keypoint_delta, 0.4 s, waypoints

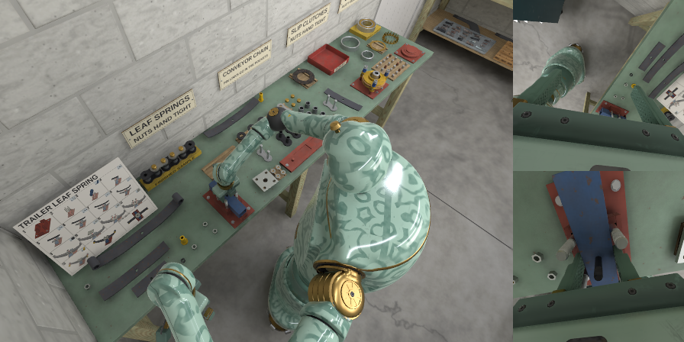R -126 1190 610, -3 100 4, 71 0 70, 45. L -166 840 123, 0 100 0, -87 0 50, 110. Base. Camera 1268, 0 85 53, 100 0 0

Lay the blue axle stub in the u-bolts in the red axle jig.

R502504498507501507492501492 L501500500 B500500500
